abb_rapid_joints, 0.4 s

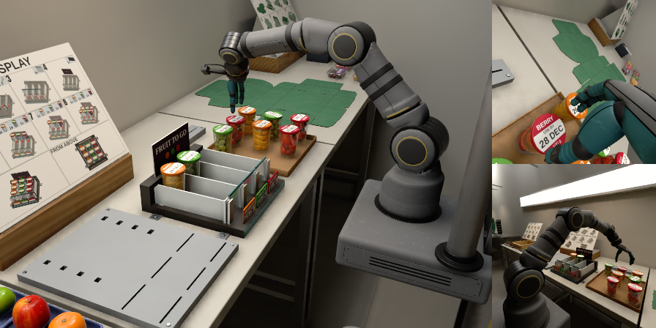R joints 10 36 4 70 -40 64 83, 584 -166 927, 0 1 -100, 25 -97 -1, 66, tips 13 0 104, 18 78 106, 3 79 105. Torso joints 455. Base. Camera 8 1035 1401, 37 -82 -45, -91 -42 2
MoveAbsJ [10.5,36.1,3.9,69.7,-40.2,64.5,82.5], vmax, fine, tool0;
g_MoveTo 65.7;
Set_thumb [12.9,0.2,104.4];
Set_index [18.1,78.4,105.6];
Set_middle [3.3,78.6,105.3];
Set_torso [455.1];
Set_base [0.0,0.0,0.0];

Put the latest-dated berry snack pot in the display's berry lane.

MoveAbsJ [9.5,38.1,2.7,73.5,-42.0,59.9,86.3], vmax, fine, tool0;
g_MoveTo 57.0;
Set_thumb [12.9,6.2,104.4];
Set_index [18.1,74.4,105.6];
Set_middle [3.3,73.6,105.3];
